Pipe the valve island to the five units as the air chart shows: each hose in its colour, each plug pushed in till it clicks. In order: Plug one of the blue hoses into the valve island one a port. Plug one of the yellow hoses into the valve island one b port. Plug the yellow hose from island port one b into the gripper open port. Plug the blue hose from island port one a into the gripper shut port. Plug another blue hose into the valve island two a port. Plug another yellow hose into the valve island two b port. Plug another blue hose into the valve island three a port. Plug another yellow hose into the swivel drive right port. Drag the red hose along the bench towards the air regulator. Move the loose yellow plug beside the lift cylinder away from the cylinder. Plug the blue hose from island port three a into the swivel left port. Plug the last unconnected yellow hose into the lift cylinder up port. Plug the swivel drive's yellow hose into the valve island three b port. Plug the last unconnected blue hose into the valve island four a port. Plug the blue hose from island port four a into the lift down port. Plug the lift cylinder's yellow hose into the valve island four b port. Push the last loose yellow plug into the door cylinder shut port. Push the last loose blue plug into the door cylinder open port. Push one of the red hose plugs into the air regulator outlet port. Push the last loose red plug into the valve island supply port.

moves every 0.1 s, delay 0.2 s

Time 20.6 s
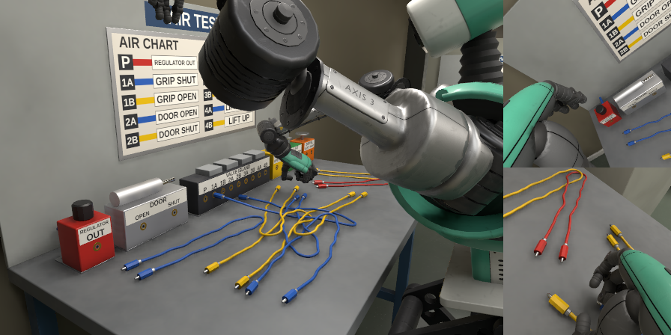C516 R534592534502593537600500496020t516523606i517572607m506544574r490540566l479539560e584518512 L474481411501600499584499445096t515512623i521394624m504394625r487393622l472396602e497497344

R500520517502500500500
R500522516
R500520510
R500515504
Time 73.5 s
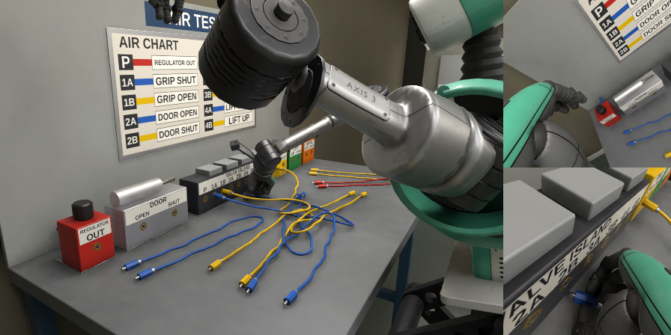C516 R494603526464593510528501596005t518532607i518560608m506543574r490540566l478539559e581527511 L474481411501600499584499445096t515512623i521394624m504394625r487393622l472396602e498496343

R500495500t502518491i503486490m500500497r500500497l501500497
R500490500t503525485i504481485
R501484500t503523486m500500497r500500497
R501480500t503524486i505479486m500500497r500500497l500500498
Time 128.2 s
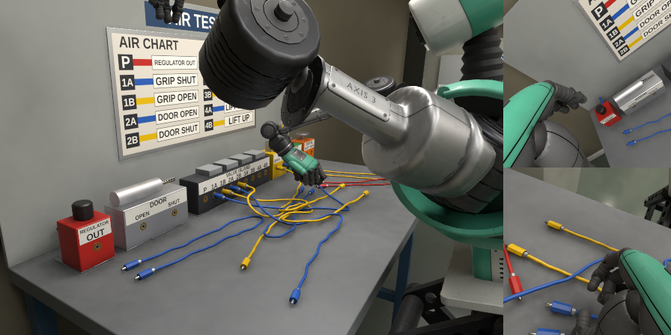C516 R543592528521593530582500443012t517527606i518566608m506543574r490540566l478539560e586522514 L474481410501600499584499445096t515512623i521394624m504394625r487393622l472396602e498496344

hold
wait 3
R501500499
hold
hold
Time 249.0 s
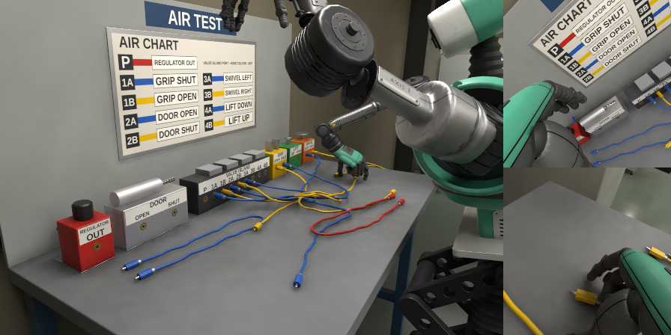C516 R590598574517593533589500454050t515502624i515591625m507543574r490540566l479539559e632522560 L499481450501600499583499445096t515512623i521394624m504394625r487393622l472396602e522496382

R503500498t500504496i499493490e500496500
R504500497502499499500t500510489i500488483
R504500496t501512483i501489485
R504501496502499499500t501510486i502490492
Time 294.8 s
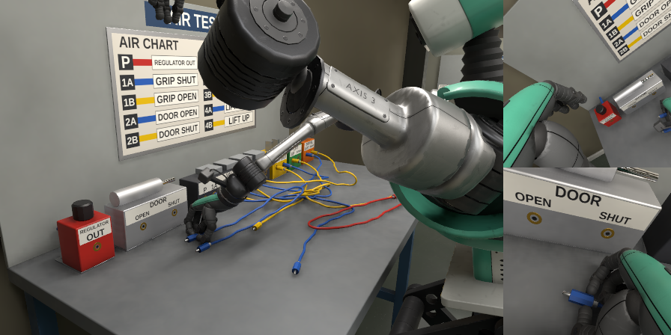C516 R462604453473594477434500576005t518531605i519559606m506544573r490540565l479539559e559526485 L474481410501600499583499445096t515512623i521394624m504394625r487393622l472396602e497496343

Rt503522488i504479486m500500497r500500497l500500498
R501499500499500501500m500500497l500500498
Ri505478485m500500497r500500497l500500498
R500500500t503521486m500500497l500501498
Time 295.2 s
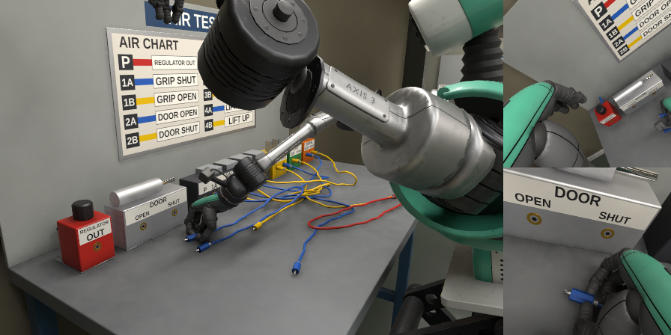C516 R462604452472593476434500576001t518535605i519558607m506544569r490540562l479539556e559526486 L474481410501600499583499445096t515512623i521394624m504394625r487393622l472396602e497496343

R500496500i505478484m500500497r500501497l500501498
R500490500
R500482500m500501497r499501498l500501498
R500476500e503484502
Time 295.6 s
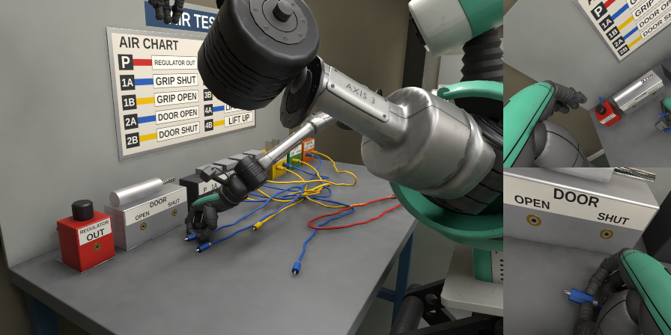C516 R462603452472593475434500575001t518535606i518558608m507544566r491541559l479540553e560526487 L474481410501600499583499445096t515512623i521394624m504394625r487393622l472396602e497496343

R501475500
R501478500i505478483r500501499
R500486500
hold
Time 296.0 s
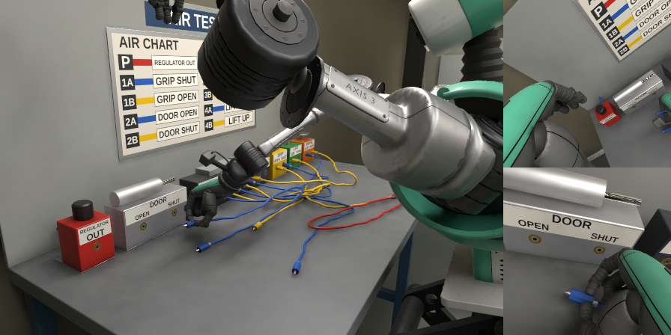C516 R462593453471593475435500576001t518535606i519558608m507545563r490541557l478541551e561520487 L474481410501600499583499445096t515512623i521394624m504394625r487393622l472396602e497496343

R500499500
hold
R501499500
R505494506499503499500
R511488515497507498500
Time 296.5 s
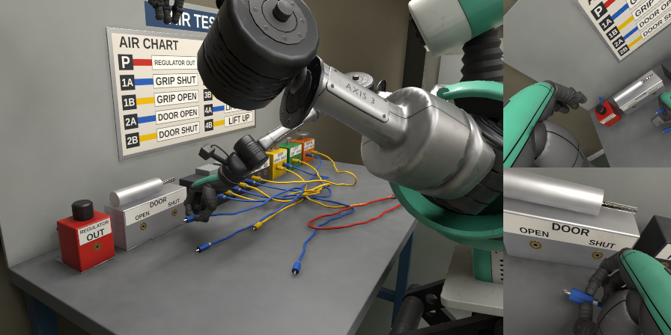C516 R462591453472593475434500576001t518535606i519558608m507545563r490542556l478541551e561519488 L474481410501600499583499445096t515512623i521394624m504394625r487393622l472396602e497496343

R518483525495511497500
R524480533494515496500
R526483537493517495500
R527488537493517495500
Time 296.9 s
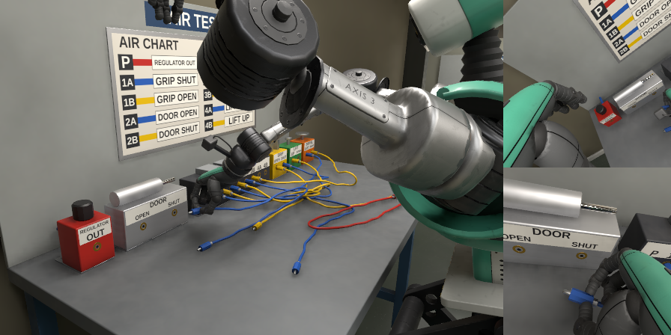C516 R466587458471592474442504581001t518535606i519558608m507545563r490542556l478541551e565516492 L474481410501600499583499445096t515512623i521394624m504394625r487393622l472396602e497496343

R526495537492517496500
R526498538492518497500
R526501539492518497500e523498519
R526501538492517497500t502520487i505478482r500501499e524498518
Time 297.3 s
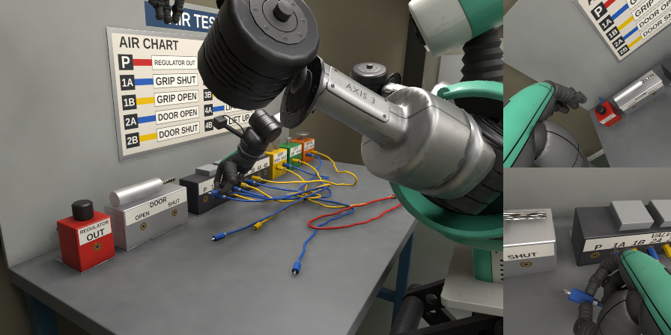C516 R477582473470591472463516592001t518535606i519558608m507545563r490542556l478541551e574512502 L474481410501600499583499445096t515512623i521394624m504394625r487393622l472396602e497496343

R526501538492517498500e526500518
R527500538492518499500e528502518
R527500538491518499500e528501516
R527502537491517499500e527505515
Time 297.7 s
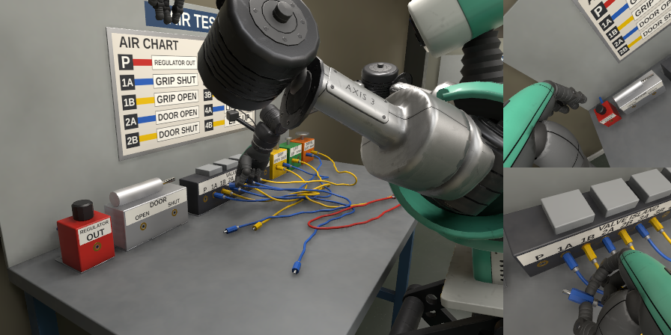C516 R486582487466589470485526595001t518535606i519558608m507545563r490543556l478541551e585512510 L474481410501600499583499445096t515512623i521394624m504394625r487393622l472396602e497497343

R526501537492517500500e528506514
R526501538492517501500e530505513
R526500538492517502500
R527500537492517502500
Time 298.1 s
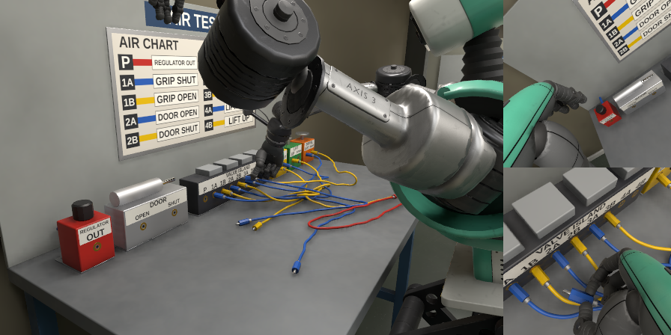C516 R499583504457585469512539591001t518535606i519558608m507545563r490543556l478541551e597514516 L474481410501600499583499445096t515512623i521394624m504394625r487393622l472396602e497496343

R527500537492518502500
R526501537492518503500
R525503537493517503500
R523505538493517504500
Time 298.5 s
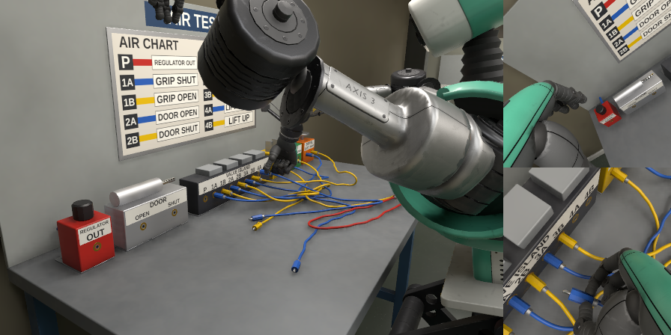C516 R509583520447580471532550580001t518535606i519558608m507545563r490543556l478541551e610516520 L474481410501600499583499445096t515512623i521394624m504394625r487393622l472396602e497496343

R511513536495514503500
R497521532496510502500e493506500
R487523522498505501500
R486519514
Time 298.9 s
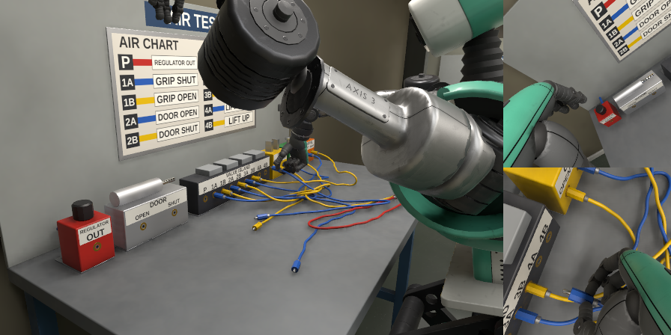C516 R517585535437574478547559566001t518535606i519558608m507545563r490543556l478541551e619520522 L474481410501600499583499445096t515512623i521394624m504394625r487393622l472396602e497496343

R491511505
R496503501
R500500500
hold
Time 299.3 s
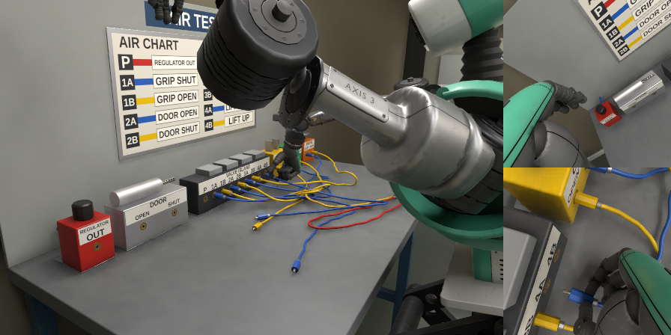C516 R513593542436574479549561562001t518535606i519558608m507545563r490543556l478541551e612522522 L474481410501600499583499445096t515512623i521394624m504394625r487393622l472396602e497496343

R500500500
R496501501
R493503503
R491503505
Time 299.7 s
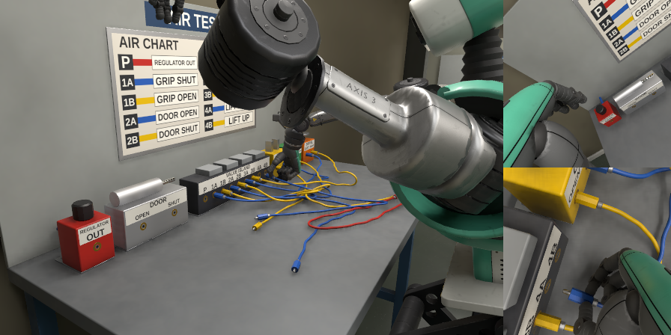C516 R513593542435574479549561563001t518535606i519558608m507545563r490543556l478541551e612522522 L474481410501600499583499445096t515512623i521394624m504394625r487393622l472396602e497496343

R492502505
R494500504
R496500502
R497499502500500501500
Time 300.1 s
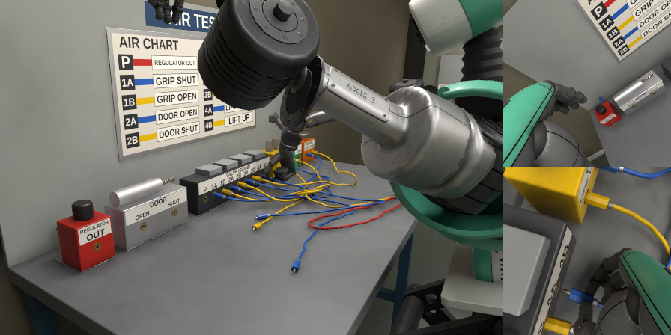C516 R509594544436574479549561563001t518535606i519558608m507545563r490543556l478541551e609523521 L474481410501600499583499445096t515512623i521394624m504394625r487393622l472396602e497496343

R498498503
R499497503
Rt502520488i505477481
hold
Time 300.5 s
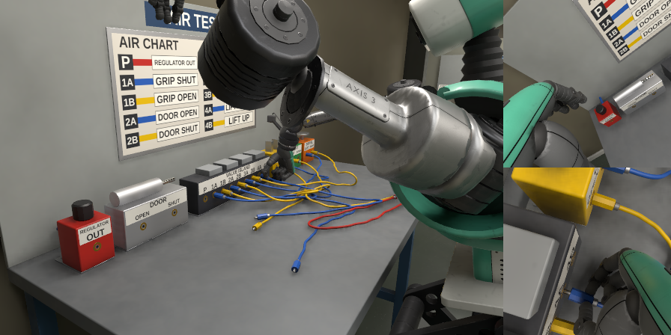C516 R508594545435573479548561563001t518535606i519558608m507545563r490543556l478541551e607523521 L474481410501600499583499445096t515512623i521394624m504394625r487393622l472396602e497496343

hold
R498497502
R497497504
R495497504
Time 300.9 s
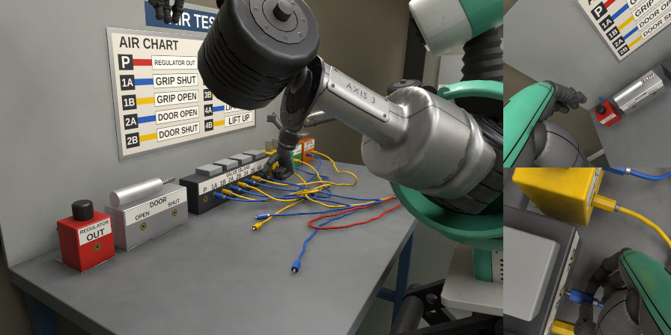C516 R508594545435573479549561563001t517535606i519558608m507545563r490543556l478541551e607523521 L474481410501600499583499445096t515512623i521394624m504394625r487393622l472396602e497496343

R493497505
R492497505
R491497506
R492498505
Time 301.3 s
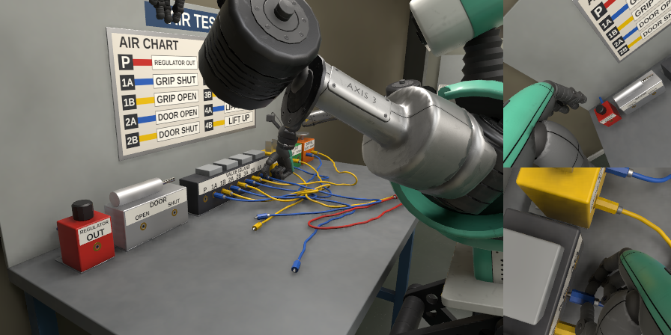C516 R508594546435573479549561562001t516535606i519558608m507545563r490543556l478541551e606524521 L474481410501600499583499445096t515512623i521394624m504394625r487393622l472396602e497496343

hold
Rt505521486i505478484
hold
R495498503
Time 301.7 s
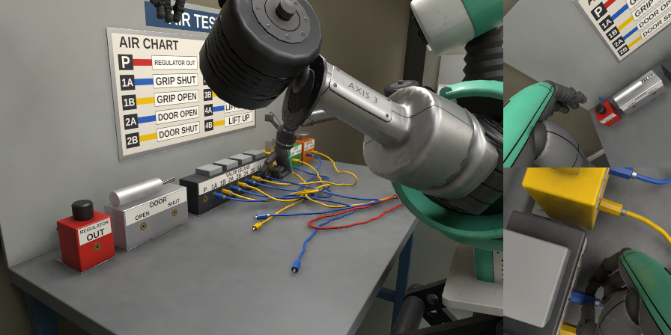C516 R506594547435573479549561562001t515535605i519558608m507545563r490543556l478541551e605524520 L475481410501600500583499445096t515512623i521394624m504394625r487393622l472396602e497496343

R499499501
R502499498
R503499498
hold
R501499499
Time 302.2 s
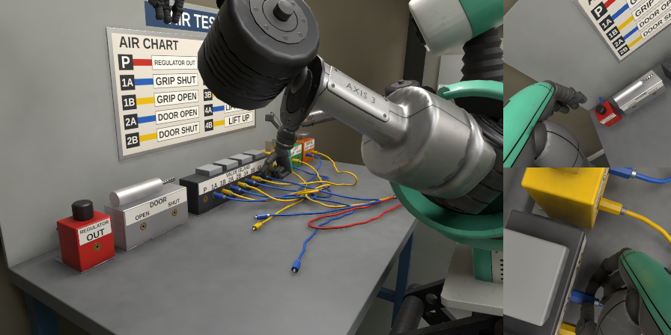C516 R506594547435573479548561563001t516535606i518558608m507545563r490543556l478541551e606524521 L474481410501600499583499445096t515512623i521394624m504394625r487393622l472396602e497496343

R501499499
Rt503516490i504483489
Rt500506497i501493497
R502499500501501501500t500499500i500500501
Ri500501500
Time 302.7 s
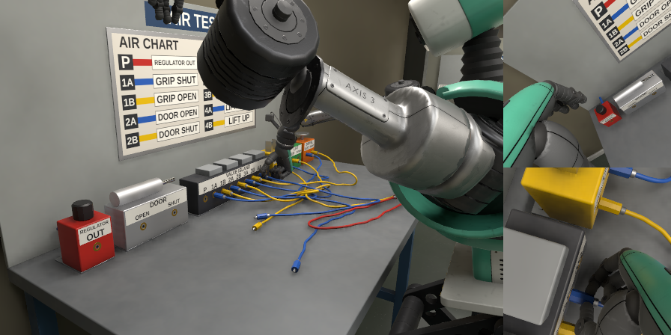C516 R507594546435573479548561563001t517535606i518558608m507545563r490543556l478541551e606524521 L474481410501600499583499445096t515512623i521394624m504394625r487393622l472396602e497496343

R501499499t500498499i500502499
R504493499t500498500i500502499
R510486498t499495500i499506499m500499502r500499501l500499501
R519479493500499499500t499490501i498512499m500499506r500499502l501498503
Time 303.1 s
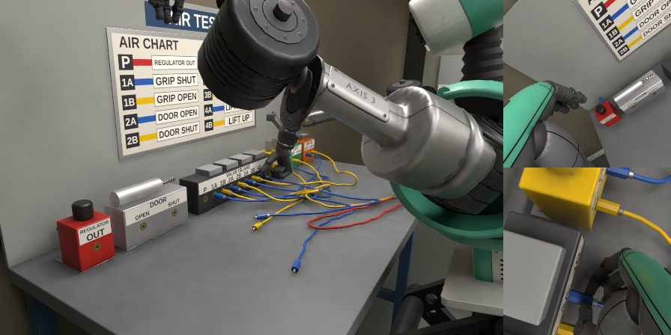C516 R507594546434573480548561563004t517533606i518560608m507545563r490543556l478541551e607524521 L474481410501600499583499445096t515512623i521394624m504394625r487393622l472396602e497496343

R526477485m500498507r500499505l501498505
R526477472501497498500t500494500i499506500m500499507r500499504l500499504e529488502
R520481460503494497500m500500505r500499506
R505489451505490495500m500501504r500499505l500500502
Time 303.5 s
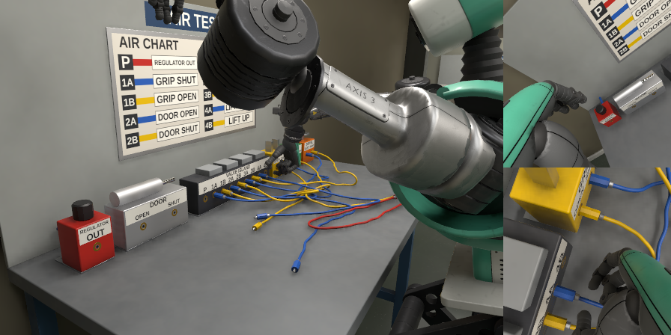C516 R514586543435573480549560563018t516524607i517571607m507543568r490542558l479539554e615521522 L474481410501600499583499445096t515512623i521394624m504394625r487393622l472396602e497496343

R491495448507488493500r500499505
R482500446508487493500r500500502l501500502
R480501446508487493500r500500501e463488492
R480502446508486494500l500500502e460488489
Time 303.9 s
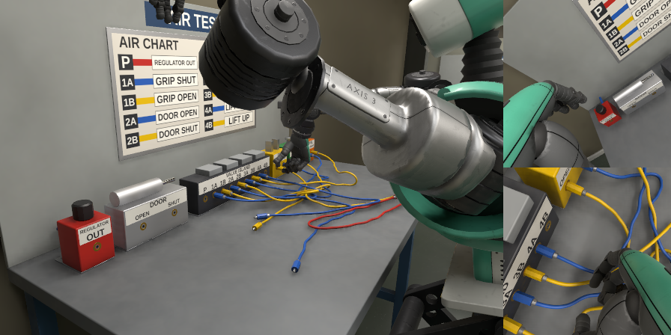C516 R517581525442579478544553573021t516522606i517572607m507544574r490540565l478539557e617517522 L474481410501600499583499445096t515512623i521394624m504394625r487393622l472396602e497497343

R480501446509486495500e459487486
R481502447509487495500
R480501447509487495500
R480501447509487496500
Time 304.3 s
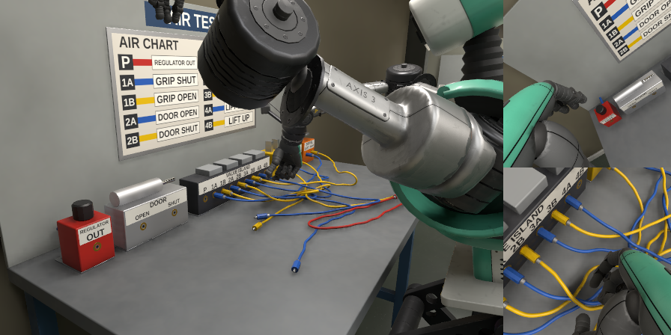C516 R510582506453585477534542584021t516522606i517572607m507544574r490540566l479539559e601512517 L474481410501600499583499445096t515512623i521394624m504394625r487393622l472396602e497496343

R481503446510487496500
R481502446510487497500
R480501446510487498500
R480501446510487498500
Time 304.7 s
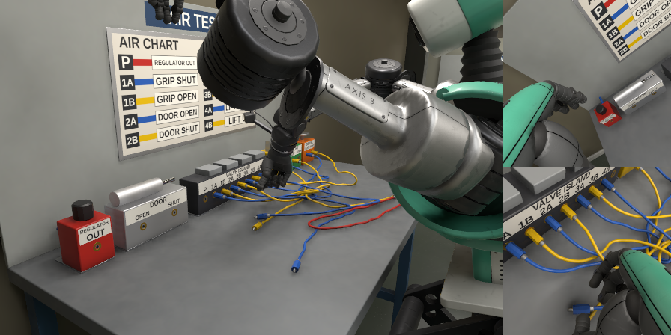C516 R501583481463591482518526595021t516522606i517572607m507544574r490540566l478539559e583509508 L474481410501600499583499445096t515512623i521394624m504394625r487393622l472396602e497497343

R481502447510487498500
R483502450510488499500e468498456
R485502454509489499500e475499460
R488501464507492500500e482506471
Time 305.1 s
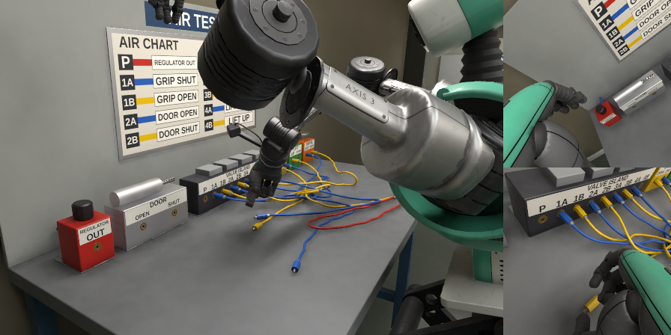C516 R493584460470595490500511599021t516522606i517572607m507544574r490540566l478539559e567509492 L474481410501600499583499445096t515512623i521394624m504394625r487393622l472396602e497497343

R491501476504494500500e488513484
R496501488502497500500e494511494
hold
hold
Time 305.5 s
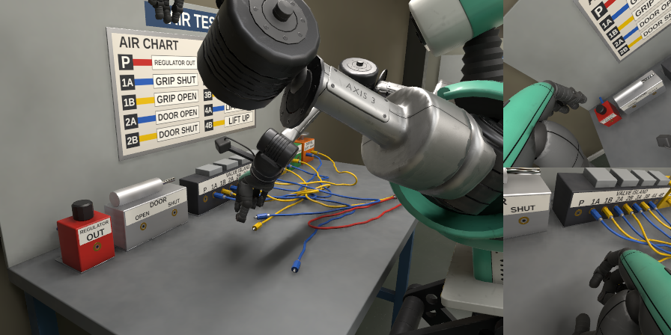C516 R488585444471596496488500599021t516522606i517572607m507544574r490540566l478539559e559511480 L474481410501600499583499445096t515512623i521394624m504394625r487393622l472396602e497496343

hold
hold
B500493500
B500480500
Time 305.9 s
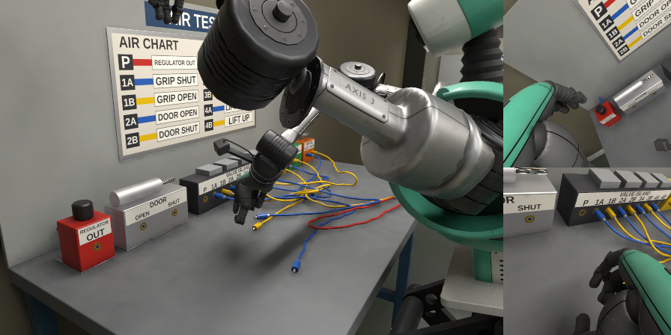C516 R487585443472596496487500599021t516522606i517572607m507544574r490540566l478539559e558512479 L474481410501600499583499445096t515512623i521394624m504394625r487393622l472396602e497497343

B500464500
B500453499
B500444499
B500440499
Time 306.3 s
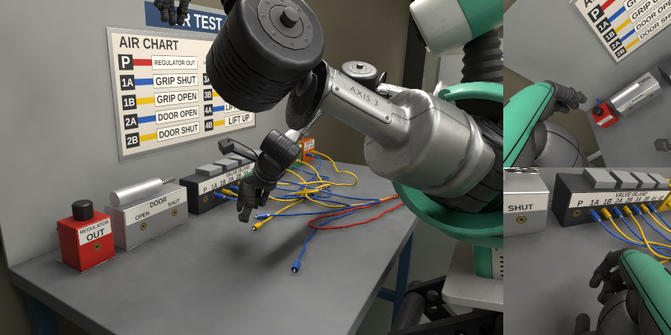C516 R490585447472596497487499599021t516522606i517572607m507544574r490540566l478539559e562512485 L476481413502600500583499445096t515512623i521394624m504394625r487393622l472396602e502497349

B500439500
B500443499
B500451499
B500462499
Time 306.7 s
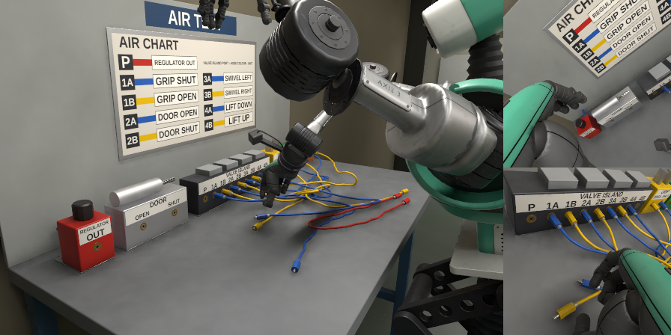C516 R505585470471596496487500599021t516522606i517572607m507544574r490540566l478539559e576512506 L492481437501600499583499444096t515512623i521394624m504394625r487393622l472396602e515497370

B500476500
hold
hold
hold
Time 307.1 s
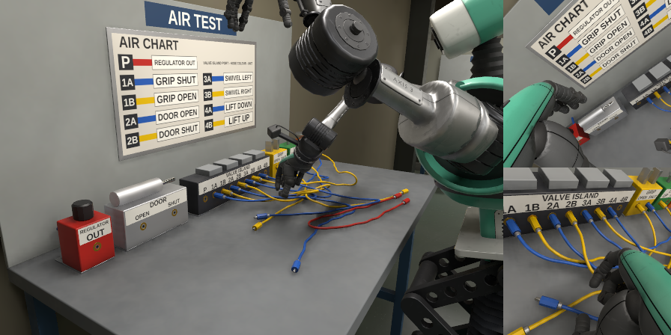C516 R514585484471596496488500599021t516522606i517572607m507544574r490540566l478539559e585512519 L501481451501600499583499444096t515512623i521394624m504394625r487393622l472396602e524496383

hold
hold
hold
hold
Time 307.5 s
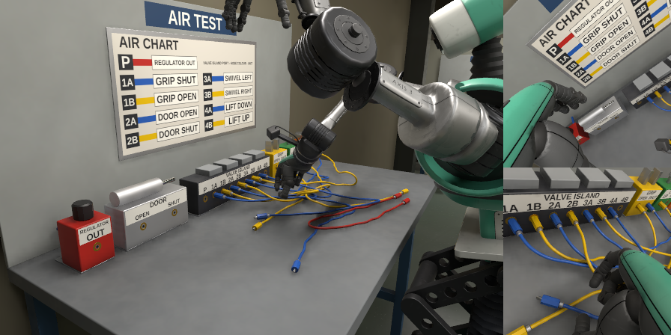C516 R514585483472596497487500599021t516522606i517572607m507544574r490540566l478539559e585512519 L500481450501600500583499444096t515512623i521394624m504394625r487393622l472396602e524497384

hold
R494505498500504500500t501503500i501497500e495512495
R488511498500509500500t501506498i501494498m500500499r500500499l501500499e490525489
R482516496500513501500t500502500i500498500m500500501r499500500l501500500e487536482
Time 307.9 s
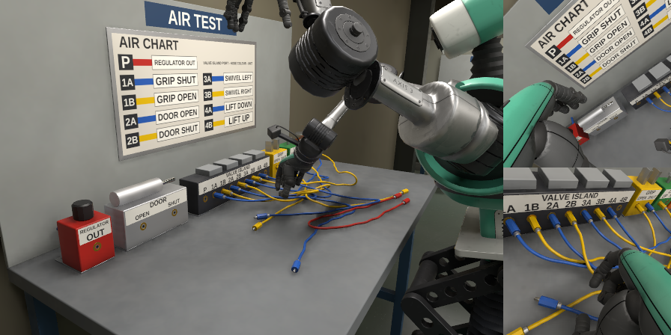C516 R515585484471596496488500599021t516522606i517572607m507544574r490540566l478539559e585512520 L501481451501600499583499444096t515512623i521394624m504394625r487393622l472396602e524497384

R479519496500515501500t500505499i500495499m500500499r500500499e487540476
R477519495500516501500t501511497i502489496m500500497r500500497l500501498e488540468
R478520495500516501500t500499500i500499500m499500500r500500501l500500501e491537464
R484520496500513501500t500495501i499505502m500500502e495531467
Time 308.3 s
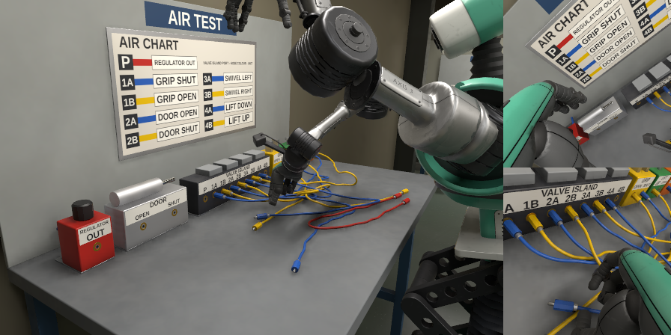C516 R508591483471596501504500600015t517526606i517568607m507544574r490540566l479539559e580525513 L501481451501600499583499444096t515512623i521394624m504394625r487393622l472396602e524497384

R489520498500508501500m500500502r500500502e498525475
R494516499501504501500t500497501m500500501e501518484
R499513500500500501500e501514496
R502507501500493501500e504509513
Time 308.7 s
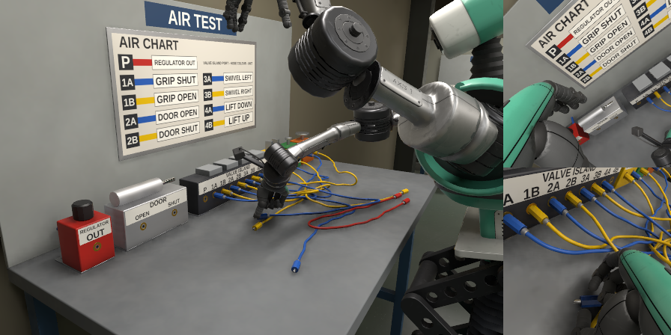C516 R500599482471596506522500597015t517526606i517568607m506544574r490540566l479539560e578538499 L501481451501600499583499444096t515512623i521394624m504394625r487393622l472396602e524496384

R505503502500486501500e506508527
R507501502500482500500e508509532
R507500503500482500500t499500500
R506500503500482500500
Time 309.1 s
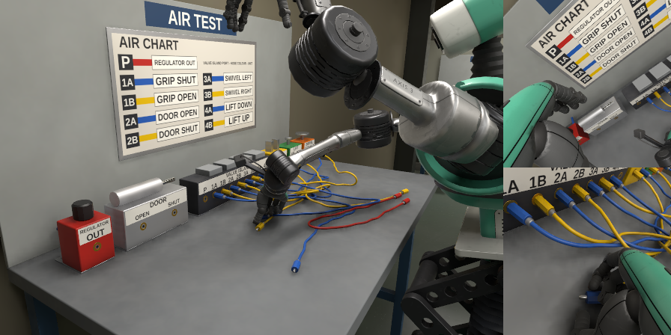C516 R501603482470595504514500599016t518525606i517569608m506544574r490540566l479539560e579543503 L501481451501600499583499444096t515512623i521394624m504394625r487393622l472396602e524496383

R506500502500483500500
R504501501500490500500
hold
R500501499500499500500
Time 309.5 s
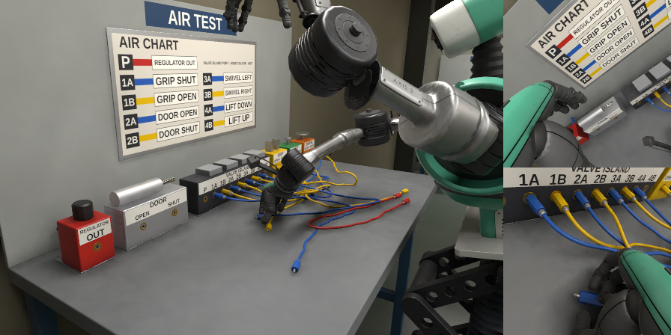C516 R503603482470595497492500600016t517525606i517569608m506544574r490540566l479539560e583543514 L501481451501600499583499444096t515512623i521394624m504394625r487393622l472396602e524496383

hold
Rm500500501
hold
Rt500503500i500497500
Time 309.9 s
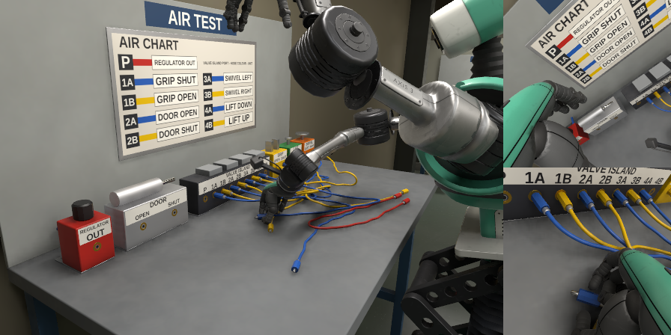C516 R504603482470595495485500599016t517525606i517569608m506544574r490540566l479539560e583543516 L501481451501600499583499444096t515512623i521394624m504394625r487393622l472396602e524496383

R500500500500500501500t501505500i501495500
hold
R501500501500500501500t500503500i501495500
R501501501500500501500i500495500
